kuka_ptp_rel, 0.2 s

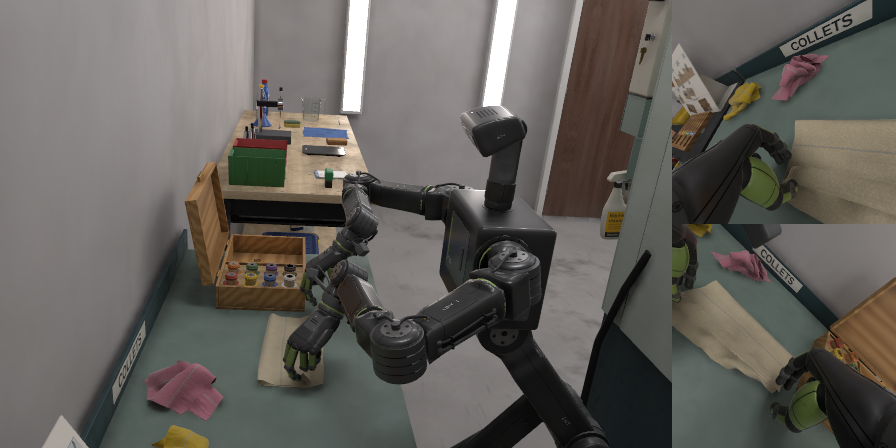R joints 85 40 -89 131 -127 88 -96, 404 -93 74, -7 -2 -100, 99 11 -7, 24, tips 15 27 124, 24 66 125, 6 66 125, -10 40 66, -22 39 59. L joints 78 39 -88 120 -133 106 -64, 447 162 35, -2 -4 -100, -78 -63 4, 29, tips 15 -25 124, 24 -69 125, 6 -70 125, -10 -40 67, -21 -39 60. Torso joints 397. Base. Camera 484 1286 792, -7 -93 -35, -100 5 7

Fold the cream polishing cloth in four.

R: PTP_REL {A1 -0.07, A2 -0.02, A3 -0.07, A4 0.00, A5 -0.13, A6 -0.02, A7 0.05}
R: GRIP(24.1)
L: PTP_REL {A1 0.85, A2 -1.44, A3 -2.45, A4 -1.59, A5 1.08, A6 -0.12, A7 3.30}
L: GRIP(30.0)
